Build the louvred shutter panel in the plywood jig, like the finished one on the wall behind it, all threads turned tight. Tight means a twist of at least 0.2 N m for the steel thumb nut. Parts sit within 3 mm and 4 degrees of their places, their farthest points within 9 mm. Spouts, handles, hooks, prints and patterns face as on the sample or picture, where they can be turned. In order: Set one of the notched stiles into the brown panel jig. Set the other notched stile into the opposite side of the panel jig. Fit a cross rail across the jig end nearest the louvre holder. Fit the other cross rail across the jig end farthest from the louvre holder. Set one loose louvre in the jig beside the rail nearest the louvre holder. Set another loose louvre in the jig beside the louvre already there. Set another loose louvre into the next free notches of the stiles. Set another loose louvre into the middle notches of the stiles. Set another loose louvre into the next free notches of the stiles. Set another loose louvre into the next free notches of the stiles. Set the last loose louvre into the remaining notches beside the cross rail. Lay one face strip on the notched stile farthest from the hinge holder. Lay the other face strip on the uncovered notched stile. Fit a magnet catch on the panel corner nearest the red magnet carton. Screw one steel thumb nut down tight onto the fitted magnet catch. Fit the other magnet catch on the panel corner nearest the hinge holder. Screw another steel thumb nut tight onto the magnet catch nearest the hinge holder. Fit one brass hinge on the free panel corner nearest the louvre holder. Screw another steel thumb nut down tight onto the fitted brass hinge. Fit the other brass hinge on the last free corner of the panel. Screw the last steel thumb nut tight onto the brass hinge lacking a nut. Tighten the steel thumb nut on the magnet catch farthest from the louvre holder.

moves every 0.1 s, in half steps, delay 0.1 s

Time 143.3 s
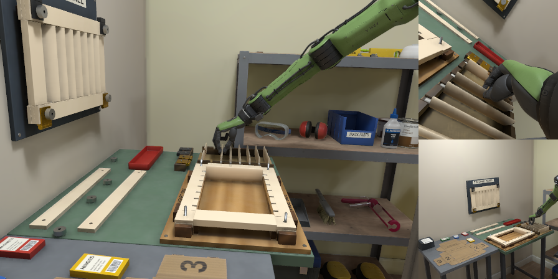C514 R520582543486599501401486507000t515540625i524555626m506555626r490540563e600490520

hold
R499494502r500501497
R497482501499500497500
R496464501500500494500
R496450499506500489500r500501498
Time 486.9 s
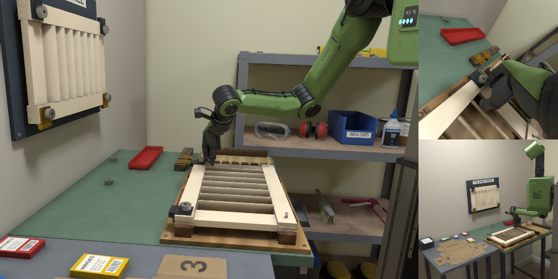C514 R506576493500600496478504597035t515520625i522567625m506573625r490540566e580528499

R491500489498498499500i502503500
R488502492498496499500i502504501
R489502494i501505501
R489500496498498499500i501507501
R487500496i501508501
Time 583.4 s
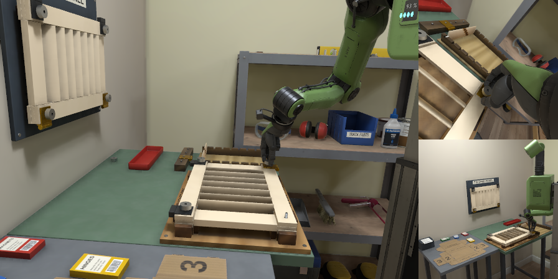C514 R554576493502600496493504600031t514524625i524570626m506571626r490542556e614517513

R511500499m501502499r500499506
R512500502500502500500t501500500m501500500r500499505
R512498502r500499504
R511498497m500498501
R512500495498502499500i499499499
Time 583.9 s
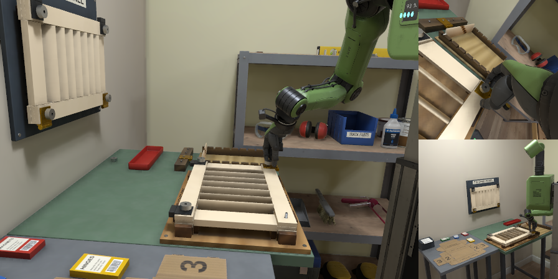C514 R556575493501600496494504600040t515520625i524577626m507575625r490540565e616516513

R512500495i499498499
R510500495501504498500
R508500494499504497500i500497500
R505500491498504499500
R504500489498504499500i500497500
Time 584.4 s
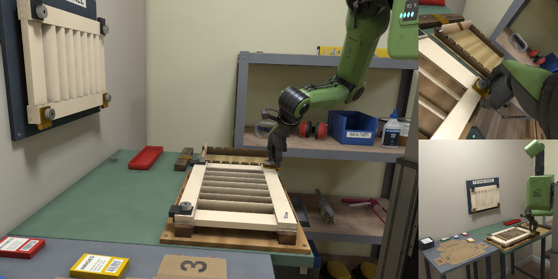C514 R559575491502600495497505600039t515520625i523576625m507573626r490540566e618516512

R502498488498504499500i501497500
R502498488498504499500i501496500
R498500487498504499500
R494500487i500495500
R492500487498500499500
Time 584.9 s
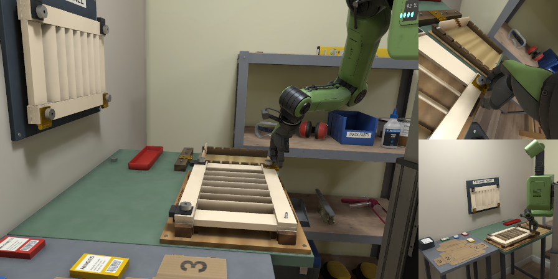C514 R560575489503600493501507600039t515520625i524576625m507573626r490540566e618519509

R490500486497500501500i500494500
R487500487497500501500i501494499
R486500491
R483500493i502496499
R481500494497496501500
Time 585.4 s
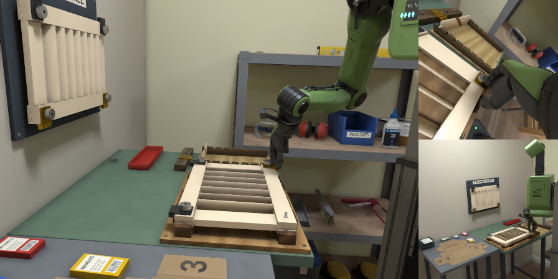C514 R559575486503600491503509600037t515520625i522572625m507573626r490540566e617521507

R483500494i502502501
R484502497500496500500i502505501
R485502500i502507502
R487502500500498500500i502508501
R485504500i502508501m500502500
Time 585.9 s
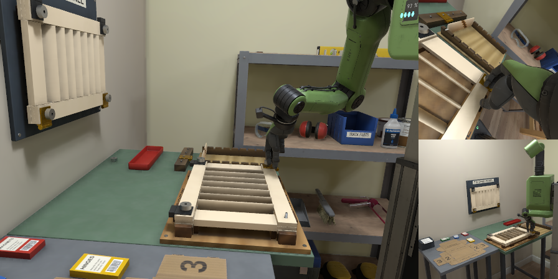C514 R555575485503600491501509600034t515520625i524567625m506572625r490540566e615522506

R485504501500496500500i501508501m500503500
R485504501i501508501m501505501
R484504503m501506502
R486504504499498502500i500504500m501508502
R486504504i499498500m502510503
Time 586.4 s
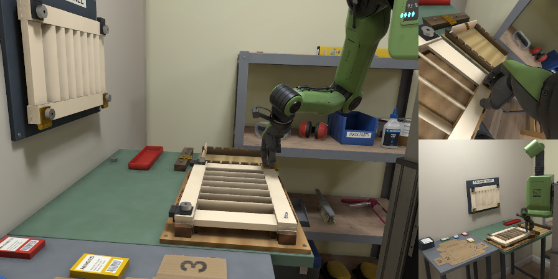C514 R552575484503600491499509600037t515521625i525577626m505568624r490540566e612523505

R486504504500498500500i498496500m502511503
R487506506500496500500m502512503
R490506511502496501500m501512503
R492506512
R494506513502498501500m500512503
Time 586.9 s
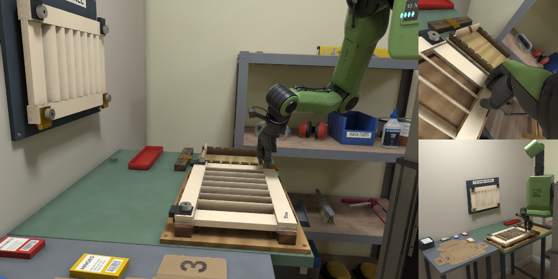C514 R549575485502600492497508600037t515521625i523574626m507570624r490540566e610523505

R498506512502496501500m500511502
R502504513
R503502511502498501500m499502500
R503500511502496501500m499498499
R503500511502496501500m499493499
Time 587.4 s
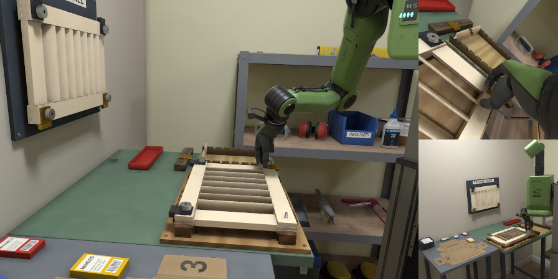C514 R548576488502600494495507600043t515520625i523574626m507582627r490540566e610522507

R505500510502498501500m500492499
R508500509m500494499
R508500507502500501500m500496499
R511500506m499497499
R511498504m499497499
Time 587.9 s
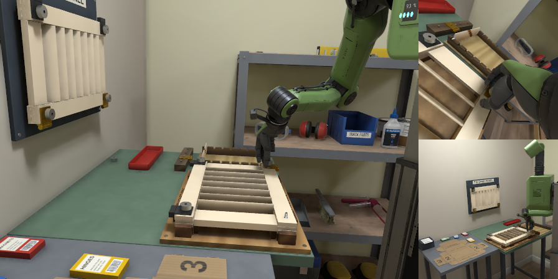C514 R549576491501600495493505600039t515520625i523574626m507575626r490540566e611519510

R513498504
R514500502
R515500500m499496499
R515498499
R511498499m499495499
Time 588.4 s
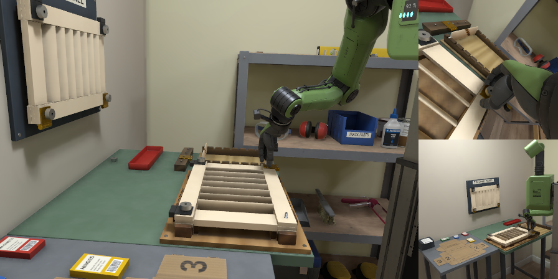C514 R552576492501600496492504600039t515520625i523574626m506575626r490540566e613518512

hold
Rm500494499
hold
hold
R511500497500502500500
R522498497498504499500m500494498
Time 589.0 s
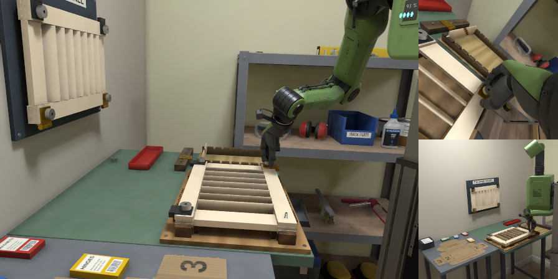C514 R554576493501600496493504600039t515520625i523574626m506574626r490540566e614517513

R527498494498504499500i500499499
R524498491499506497500i500497499m500501500
R519500487497508497500i500495499m500504501
R511500480496508499500i500494499
R502498475496508499500i500495499
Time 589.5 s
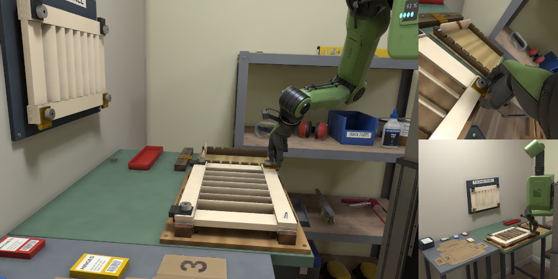C514 R560575491502600494499506600038t515520625i524576626m506572625r490540566e618517512

R493498475496506499500i500494500
R484498478496502499500i500495500
R478500483496498501500
R473500487
R469500492499494502500i502501500
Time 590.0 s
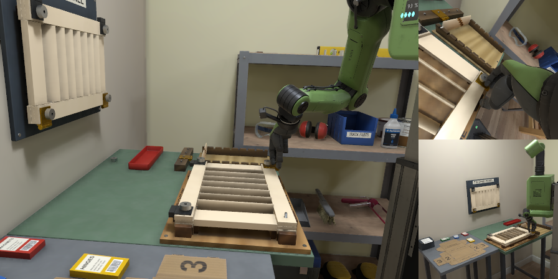C514 R558575485503599490502510600035t515520625i522568625m506573625r490540566e617521507

R470502497500494500500
R473502500500496500500i501504501m500501501
R472502502501496503500i500504501m501504502
R472504508502496501500m502507502
R479506514504496501500m502508502
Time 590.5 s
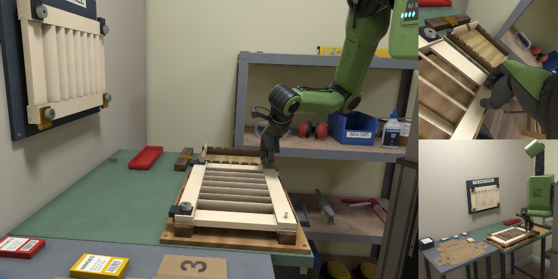C514 R551575485502600491498509600035t515521625i524573626m505568624r490540566e612523505

R485506520504494501500m502509503
R496506524504492501500m501510503
R507504525504494501500m500510503
R516504522504496501500m500509502
R522502516m499504500
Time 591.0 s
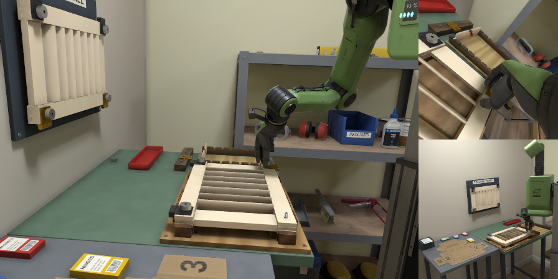C514 R549575490502600495493505600040t515521625i524573626m507578627r490540566e610521509

R522498509m499497499
R523498505500502500500m499494499
R524500504m500495499
R525500502500502500500m500496499
R526500498499504497500i499499499m500497499
